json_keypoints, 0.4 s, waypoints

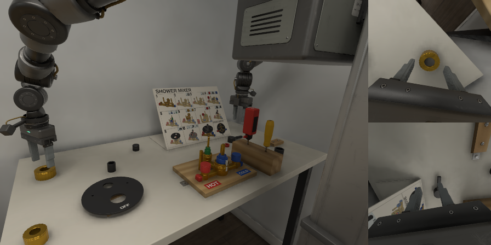R 540 -260 113, 0 0 -100, -97 -26 0, 40. L 487 624 60, 0 0 -100, 81 59 0, 73. Base. Camera -243 487 386, 85 -45 -29, -45 -89 4
{"right": {"points": [539.7, -259.6, 232.6, 568.7, -251.9, 112.5, 510.5, -267.4, 112.6]}, "left": {"points": [486.8, 623.4, 180.4, 524.3, 651.4, 60.5, 449.0, 596.3, 60.4]}, "base": [0.0, 0.0, 0.000]}

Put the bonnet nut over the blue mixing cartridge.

{"right": {"points": [539.9, -259.6, 232.4, 568.9, -251.9, 112.3, 510.7, -267.5, 112.4]}, "left": {"points": [487.0, 622.7, 143.1, 524.4, 651.0, 23.2, 450.3, 594.3, 23.0]}, "base": [0.2, 0.0, 0.000]}
